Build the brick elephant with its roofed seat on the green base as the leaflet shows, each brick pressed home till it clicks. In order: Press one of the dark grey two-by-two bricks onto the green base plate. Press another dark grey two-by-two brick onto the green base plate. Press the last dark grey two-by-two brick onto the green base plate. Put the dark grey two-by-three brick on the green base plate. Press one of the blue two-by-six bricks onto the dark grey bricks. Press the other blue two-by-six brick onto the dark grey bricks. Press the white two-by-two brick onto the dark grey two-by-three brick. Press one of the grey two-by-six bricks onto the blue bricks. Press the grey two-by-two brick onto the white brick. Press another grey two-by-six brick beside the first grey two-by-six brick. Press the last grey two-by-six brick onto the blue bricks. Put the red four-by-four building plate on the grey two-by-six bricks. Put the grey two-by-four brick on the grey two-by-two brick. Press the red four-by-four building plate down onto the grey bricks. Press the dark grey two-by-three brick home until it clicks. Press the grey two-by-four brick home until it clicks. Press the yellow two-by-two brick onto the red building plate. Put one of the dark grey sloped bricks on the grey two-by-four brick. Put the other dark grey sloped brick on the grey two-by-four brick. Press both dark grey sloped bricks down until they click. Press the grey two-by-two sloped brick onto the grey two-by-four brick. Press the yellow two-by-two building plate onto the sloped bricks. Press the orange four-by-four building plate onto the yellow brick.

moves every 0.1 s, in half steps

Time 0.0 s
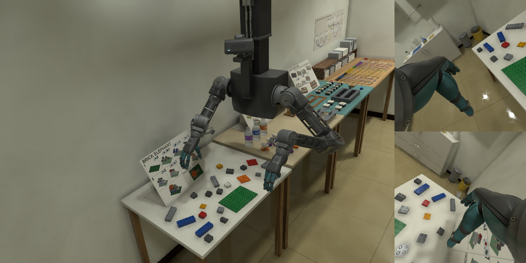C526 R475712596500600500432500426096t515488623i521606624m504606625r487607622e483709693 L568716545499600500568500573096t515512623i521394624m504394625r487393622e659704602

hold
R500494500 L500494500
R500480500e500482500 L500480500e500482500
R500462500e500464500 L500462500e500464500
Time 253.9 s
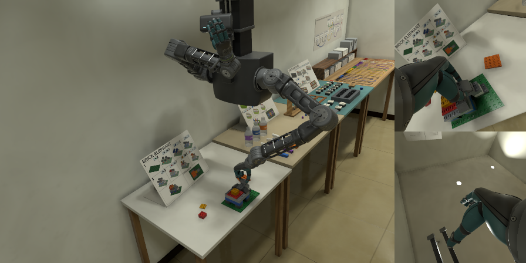C526 R512537569463409519511475404096t515488623i521606624m504606625r487607622e466571644 L538742590500600500575500434016t515476624i516435625m507455563r490458556e625643551

hold
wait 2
L496506501499500498500
L492510502
L495510504499500498500
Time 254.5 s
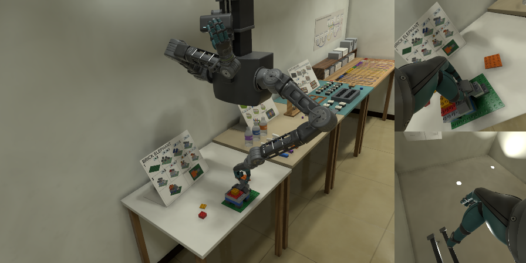C526 R512537569463409519511475404096t515488623i521606624m504606625r487607622e466571644 L537743590501600499575499434016t515476624i516435625m507455563r490458556e624644551

L501508504
L501506502
L496502501
L493500498
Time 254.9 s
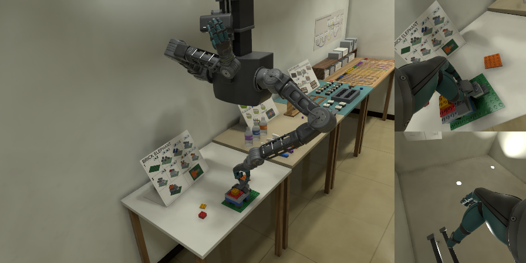C526 R512537569463409519511475404096t515488623i521606624m504606625r487607622e466571644 L537744590501600499575499434016t515476624i516435625m507455563r490458556e624645551

L498500494
L502502493
L505502496
L505502503
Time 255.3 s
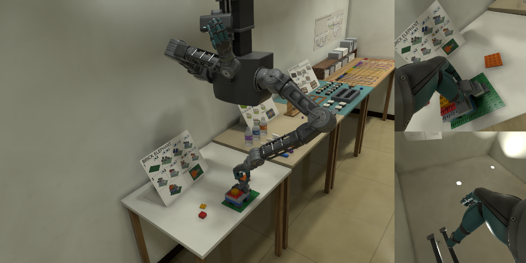C526 R512537569463409519511475404096t515488623i521606624m504606625r487607622e466571644 L537744590501600499575499434016t515476624i516435626m507455563r490458556e624645551

L506502505
L502502506
L497502505
L494502502
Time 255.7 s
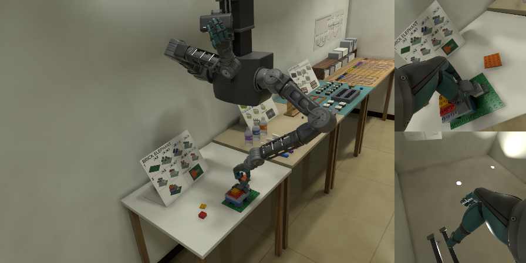C526 R512537569463409519511475404096t515488623i521606624m504606625r487607622e466571644 L537745590501600499575499434016t515476624i516435625m507455563r490458556e624645551

L495502497
L498502494
L502504493
L503504495
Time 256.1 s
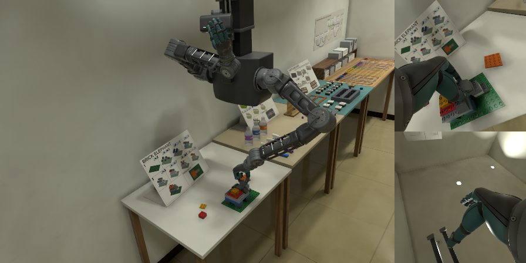C526 R512537569463409519511475404096t515488623i521606624m504606625r487607622e466571644 L537745590501600500575499434016t516476624i516435626m507455563r490458556e623645551

L502502499
hold
hold
L502506501t503477494i503521493m500500499r500499500
L502510501t503475493i503523492
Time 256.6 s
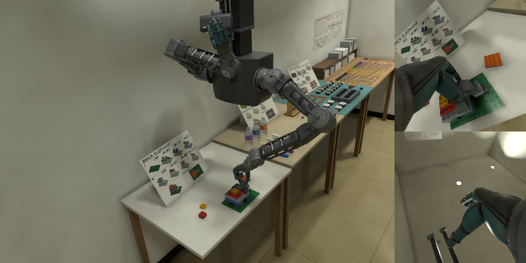C526 R512537569463409519511475404096t515488623i521606624m504606625r487607622e466571644 L537745590501600499575499434016t516476624i516435625m507455563r490457556e624645551

L502512501t503475492
L502514501i504524491
L502514501
L502516501
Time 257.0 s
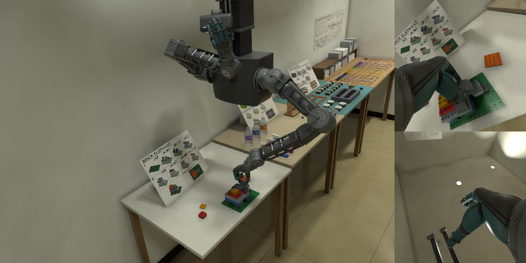C526 R512537569463409519511475404096t515488623i521606624m504606625r487607622e466571644 L537746590501600499575499434015t515476624i515435625m507455562r490457556e623646551

hold
L502512499
L502506499
L502500499
L502500499
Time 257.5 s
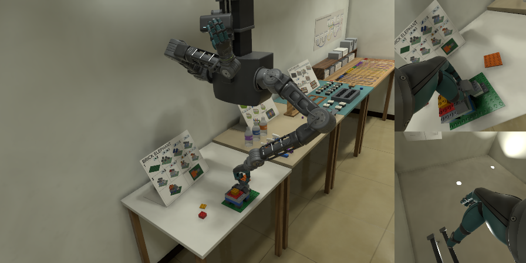C526 R512537569463409519511475404096t515488623i521606624m504606625r487607622e466572644 L537746590501600499575499434016t516476624i515436625m507455562r490457556e623646551

hold
hold
L502498499t501487497i502512497
L502496499t500501500i500501500
L500494500t500502500i500498500
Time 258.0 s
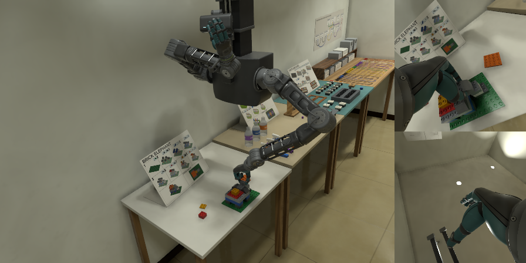C526 R512537569463409519511475404096t515488623i521606624m504606625r487607622e466572644 L537745590501600499575499434017t515477624i515435626m507455562r490457556e624645551

L498486501t500504500i500496500
L498462501t500508500i500489500m500500502r500501502
L500444500t500508500m500501507r500502506
L499456498t500503500m500501509r500503507
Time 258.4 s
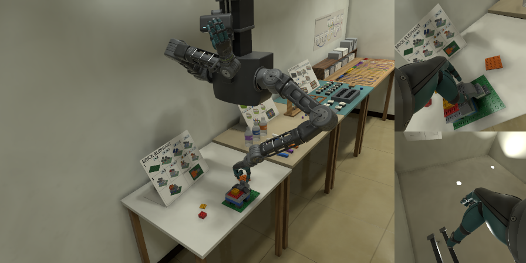C526 R512537569463409519511475404096t515488623i521606624m504606625r487607622e466571644 L537739590501600499575499434029t515484624i515425626m507456565r490458558e626642551

Lt500499500m500501507r500502506
L498498501m500500505r500501504
hold
Lm499500502r500500502
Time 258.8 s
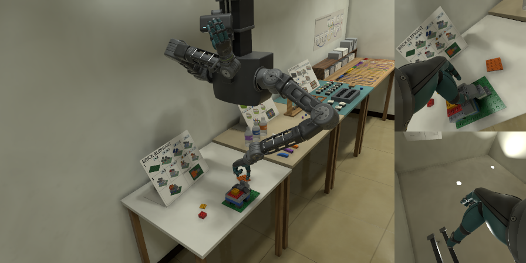C526 R512537569463409519511475404096t515488623i521606624m504606625r487607622e466571644 L537736590501600499575499434029t515484624i515423626m507456573r490460565e627641551

Li500499500
Lt500507501i500491501m500500501
Lt500517501i500484501
Lt500522500i500477499
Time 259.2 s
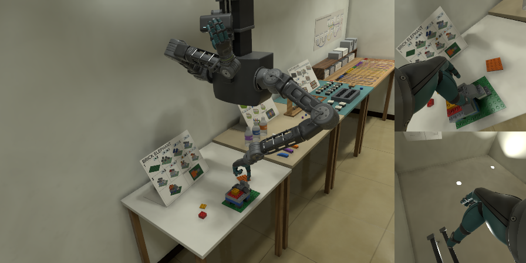C526 R512537569463409519511475404096t515488623i521606624m504606625r487607622e466571644 L537736590501600499575499434046t515494626i515411627m506457574r490460566e627641551

Lt500522498i501481497
Li501488497
hold
hold
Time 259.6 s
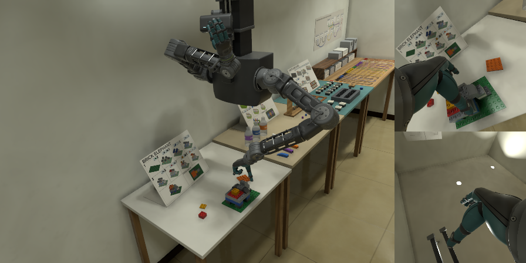C526 R512537569463409519511475404096t515488623i521606624m504606625r487607622e466571644 L537737590501600499575499434069t515512623i516399625m506456574r490460566e627641551

hold
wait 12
L493470498500496500500t500486501i499509500
L480444496500492500500t500484500i499511500
L447450484500490500500t500486498i500511499
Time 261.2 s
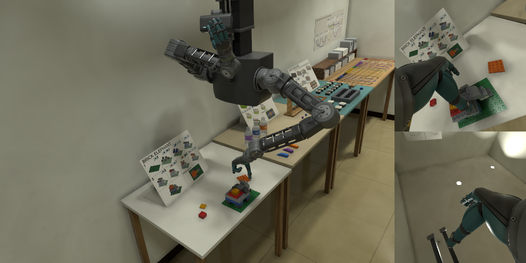C526 R512537569463409519511475404096t515488623i521606624m504606625r487607622e466571644 L536731590501600499577499436055t515501624i515407626m506456574r490460566e628639552

L417480475500488500500t500490492i500510489e446520479
L398512472501486502500t500488485i501512482e422536476
L398534472501486502500t501490485i501510484e415546482
L400546474500486500500t500496497i500501501
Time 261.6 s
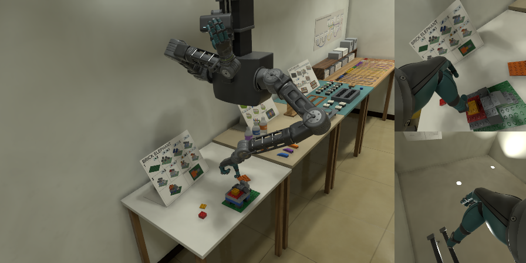C526 R512537569463409519511475404096t515488623i521606624m504606625r487607622e466572644 L518731584501600500582499443032t516486611i516422609m506456574r490460566e614645547

L400548474500486500500t500488494i501509496m500500498r500499498
L400548472499486502500t500498497i500502497m499500500r500499500
L404552472499486502500i500501495r500500501
L407556474499486502500m500500501r500501501
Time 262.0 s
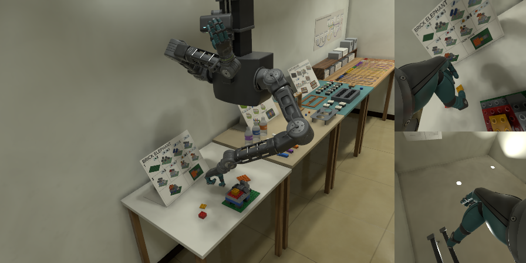C526 R512537569463409519511475404096t515488623i521606624m504606625r487607622e466572644 L498741579501600500587499451025t516481606i516425607m506457574r490459566e597655547

L411562475500486500500
L427570478500486500500
L445574485499486502500
L470572490499490502500
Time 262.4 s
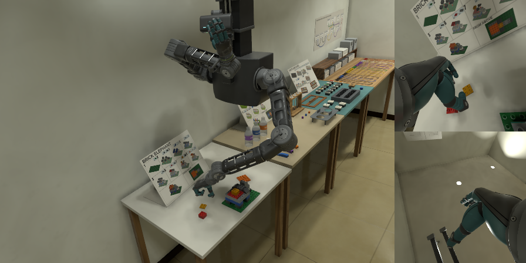C526 R512537569463409519511475404096t515488623i521606624m504606625r487607622e466572644 L482754574501600501592500460028t516483606i516424608m506456574r490460566e582664553

L486562496498492501500e470524524
L496538495
L499516498
hold
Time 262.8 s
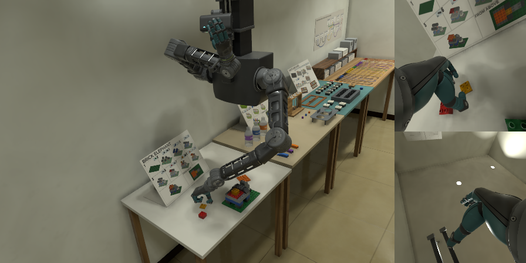C526 R512537569463409519511475404096t515488623i521606624m504606625r487607622e466571644 L480763574501600500593500463028t516483606i516424608m506456574r490460566e578668556

hold
hold
hold
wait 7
L499518502
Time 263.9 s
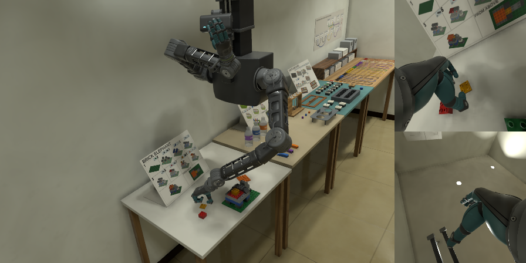C526 R512537569463409519511475404096t515488623i521606624m504606625r487607622e466571644 L480763574500600500593500463028t516483606i516424608m506456574r490460566e578668556

L499534502501500502500
L499540504
L499530502
L500522500
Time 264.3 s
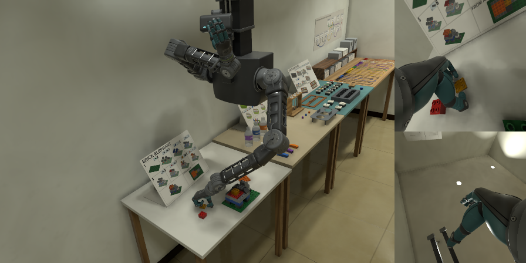C526 R512537569463409519511475404096t515488623i521606624m504606625r487607622e466571644 L480770574500600500593501463028t516483606i516424608m506456574r490460566e576671559

L500516500
L499512498
hold
L502508499
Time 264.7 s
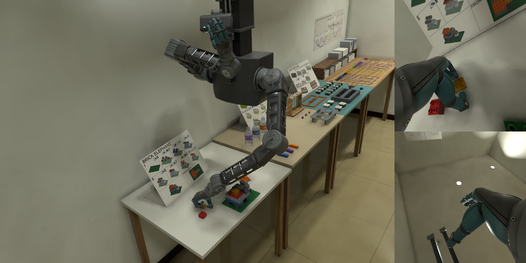C526 R512537569463409519511475404096t515488623i521606624m504606625r487607622e466571644 L479771574499600500593501463027t517483606i516424607m506456574r490460566e575672560

Lt499500500
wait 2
L502504499t500495500i501504501
L502500499
Li500505500
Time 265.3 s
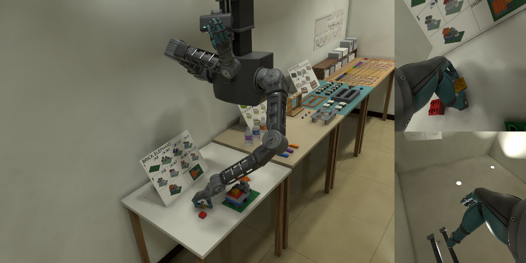C526 R512537569463409519511475404096t515488623i521606624m504606625r487607622e466571644 L479771574499600500593501463023t517479606i517427608m506456574r490460566e575672560

Lt500498500i500505500
Li500505500
Lt500501500i501505500
Lt500504500i501505500
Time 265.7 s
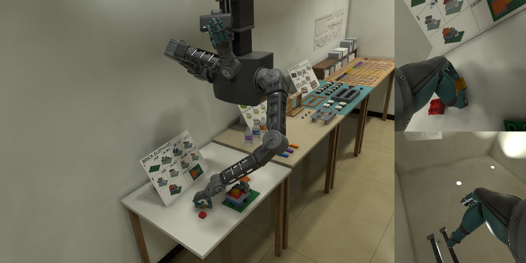C526 R512537569463409519511475404096t515488623i521606624m504606625r487607622e466571644 L479771574499600500593501463018t517477606i517432608m506456574r490460566e575672560

Li501505500
Li500505500
Li500505500
Lt500499500i500501500
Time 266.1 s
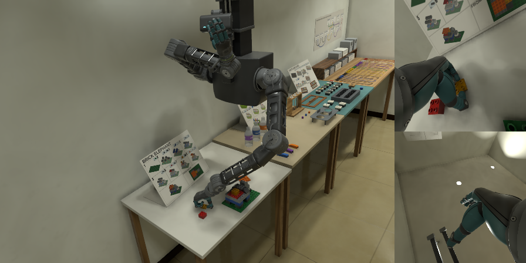C526 R512537569463409519511475404096t515488623i521606624m504606625r487607622e466571644 L479771574499600500593501463019t517481606i518438608m506456574r490460566e575672560

Lt500496499i500502499m500500498r500499498
L500498500t500494499i500502498m500500497r500500497
L500494500i501503498m500500497r500500497
L500488500t500496499i501506498m500500497r500500497
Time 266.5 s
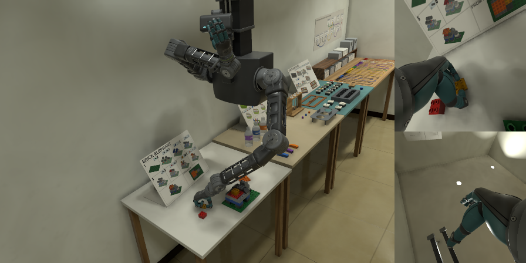C526 R512537569463409519511475404096t515488623i521606624m504606625r487607622e466571644 L480770574500600500593501463017t517478607i518435608m506456571r490460563e575672560

L500482500m500500497r500500497
L500468500m500500497r500500497
L502456501500502500500m500500497r500500497
L522442504500508500500
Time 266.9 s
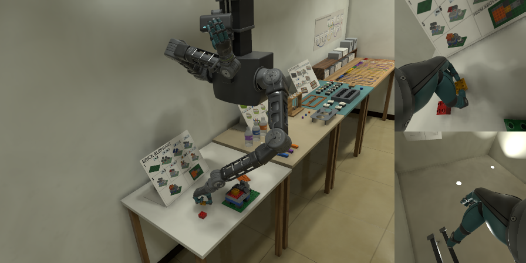C526 R512537569463409519511475404096t515488623i521606624m504606625r487607622e466571644 L480764574500600500593500462017t517478607i517436609m506456567r490460559e578669557

L544434508500512500500m500500497r500499497e549460462
L570436510500516500500
L586442514502516499500m500500497
L597450517502516499500t499497498i501507497m500499498r500499499
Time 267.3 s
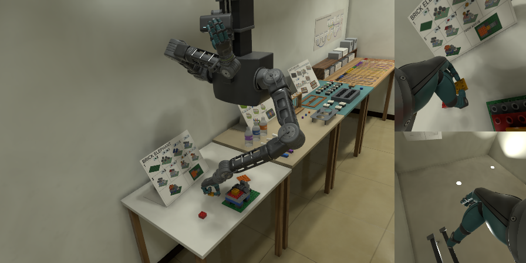C526 R512537569463409519511475404096t515488623i521606624m504606625r487607622e466572644 L495751576499600500588501453017t517478607i517436609m506456564r490459557e591661550

L599456518502516499500
L601460518501518498500
L601462518501518498500m500499499r500499499
L601466516500518500500
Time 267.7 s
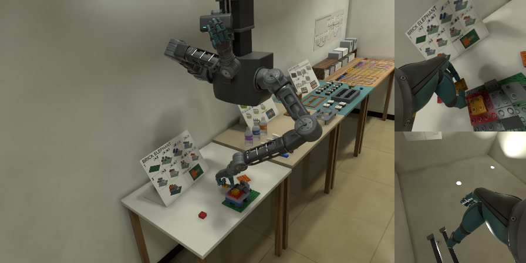C526 R512537569463409519511475404096t515488623i521606624m504606625r487607622e466572644 L515743580500600500582500443017t517477607i517435609m506455563r490457556e608652548

L599476516500516500500
L584496515502514499500
L566518510501512498500
L537534506
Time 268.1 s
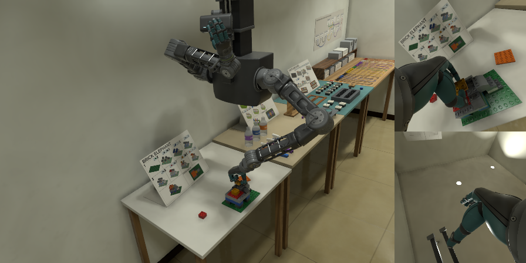C526 R512537569463409519511475404096t515488623i521606624m504606625r487607622e466572644 L531743583500600500576500435018t517477607i517435609m506455562r490457555e621646550

L518538503500504500500e492508500
L502526501500502500500
hold
hold
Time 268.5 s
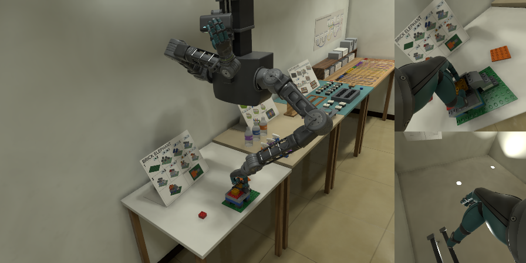C526 R512537569463409519511475404096t515488623i521606624m504606625r487607622e466571644 L532748583500600500575500434018t517477607i517435609m506455562r490457555e620647550

hold
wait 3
L498506507501502502500
L497512511
L500512513
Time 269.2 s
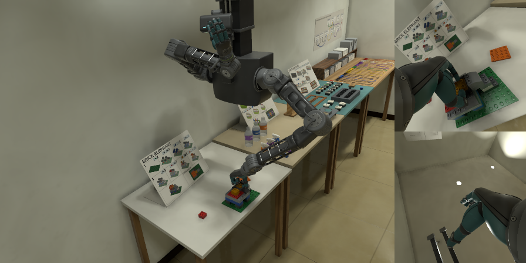C526 R512537569463409519511475404096t515488623i521606624m504606625r487607622e466571644 L531749584499600500575501434018t517477607i517435609m506455562r490457555e619648550

L502508506t498498498
L501504504
L499504504
hold
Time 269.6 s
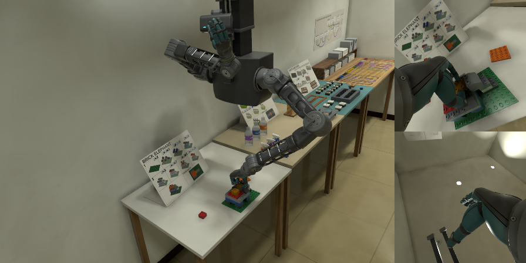C526 R512537569463409519511475404096t515488623i521606624m504606625r487607622e466571644 L531750585499600500575501434018t516478607i517436608m506455562r490457555e619648550

L502502501
L506504500
L508504498
hold
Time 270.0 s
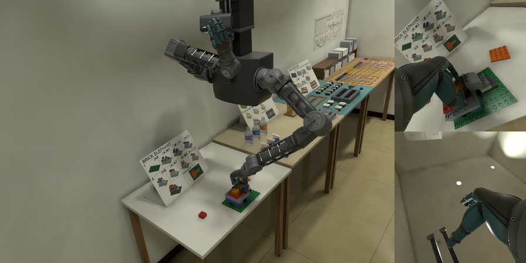C526 R512537569463409519511475404096t515488623i521606624m504606625r487607622e466571644 L532750585499600500575501434018t515478606i517435609m506455562r490457555e619648550

L504504501
L499504504
L498504507
L498506507
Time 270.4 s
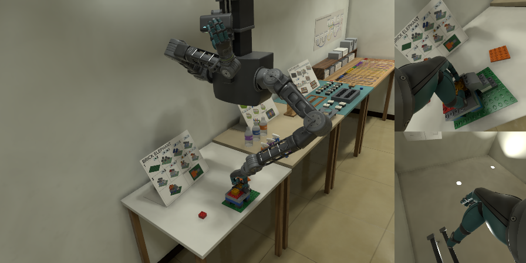C526 R512537569463409519511475404096t515488623i521606624m504606625r487607622e466571644 L532750585499600500575501434018t515478606i517435608m506455562r490457555e619648550

hold
L504506501
L506506498
L508506498
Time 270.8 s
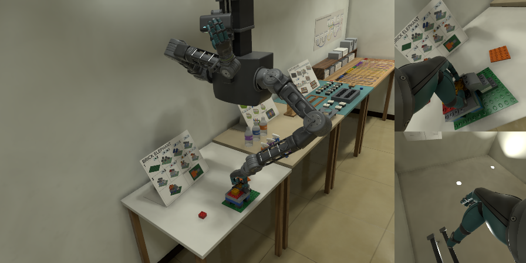C526 R512537569463409519511475404096t515488623i521606624m504606625r487607622e466571644 L532750585499600500575501434018t515478606i517435608m506455562r490457555e619648550

L506506498
L502506501
L499506502
hold
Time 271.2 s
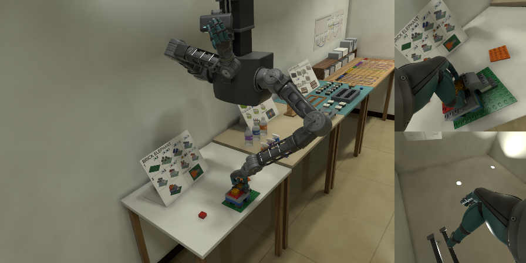C526 R512537569463409519511475404096t515488623i521606624m504606625r487607622e466571644 L532750585499600500575501434018t515478606i517435608m506455562r490457555e619648550

hold
hold
L500508500t501495499i502510495m500500501r500500501
L500510500t500493499i502511495
L500512500t500493499
